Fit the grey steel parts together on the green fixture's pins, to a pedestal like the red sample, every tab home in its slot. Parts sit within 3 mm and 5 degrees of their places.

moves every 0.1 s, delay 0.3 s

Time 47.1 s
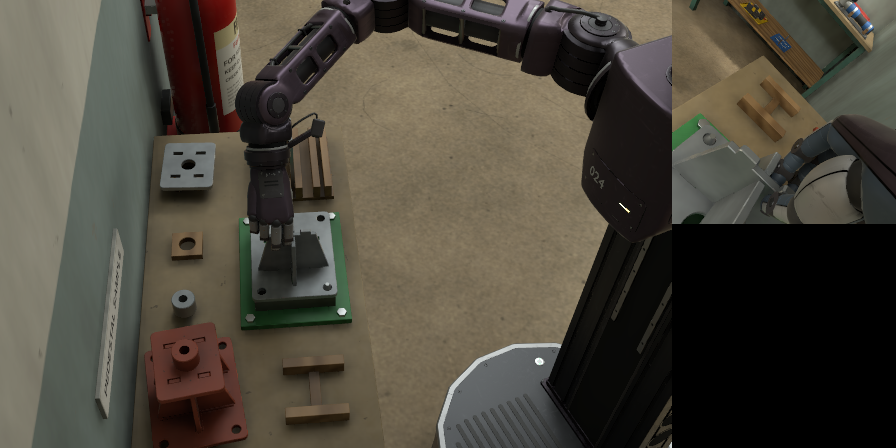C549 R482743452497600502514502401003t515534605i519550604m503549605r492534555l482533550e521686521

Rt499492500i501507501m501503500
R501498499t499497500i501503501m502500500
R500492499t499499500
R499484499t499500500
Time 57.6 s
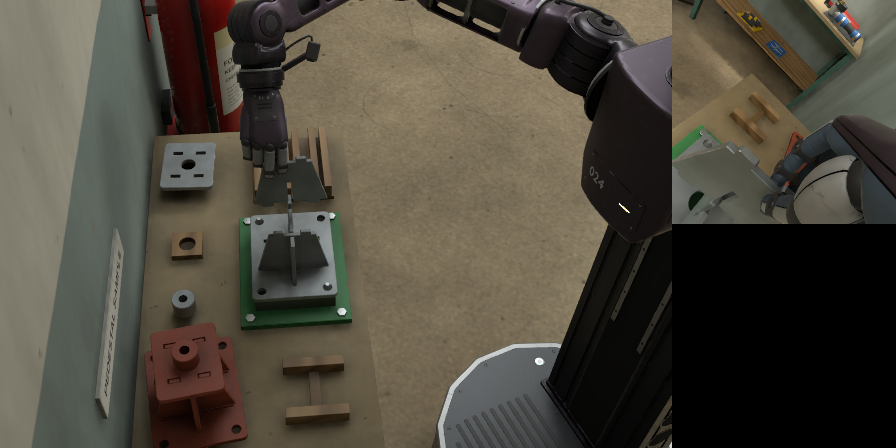C549 R480720465497600503514503401000t515535604i518548603m502548605r492534555l482533550e527677529

R502508499
R501510499
R501512500
R502514500
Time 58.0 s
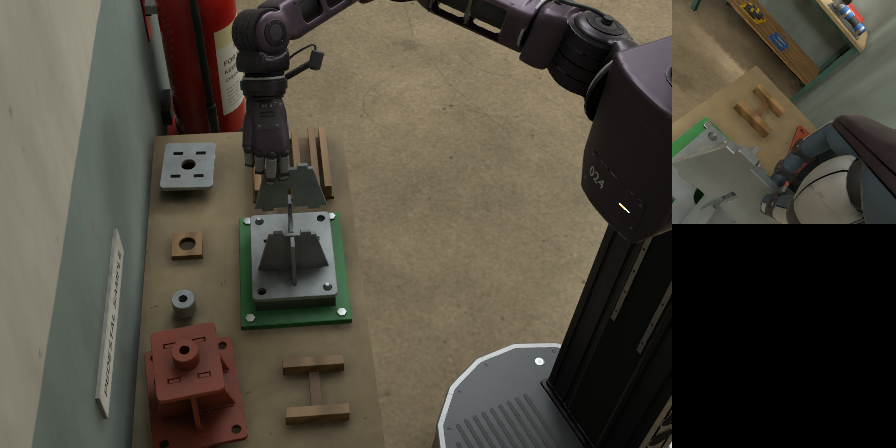C549 R481724465496600504513504401000t515535604i518548603m502548605r492534555l482533550e527678530

R502515499
R502516499
R501516499
R502516500
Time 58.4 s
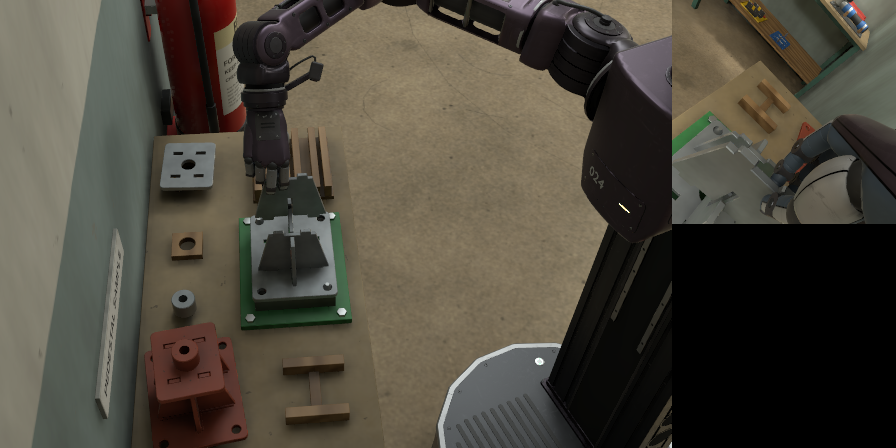C549 R481730466496600504513504401000t515535604i518548603m502548605r492534555l482533550e526681530

R502515500
R502513500
R501510499
R502508499
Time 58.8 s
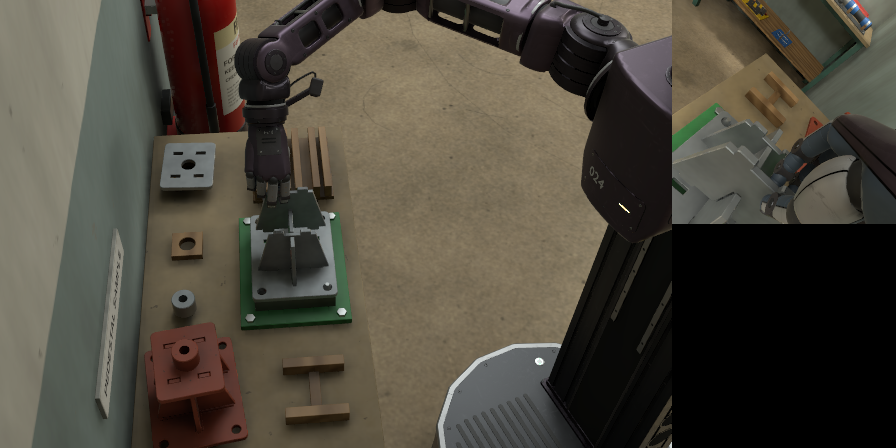C549 R481737465496600504513504401000t515535604i518548603m502548605r492534555l482533550e526684530

R502506499e500499499
R502505499
R501504499
hold
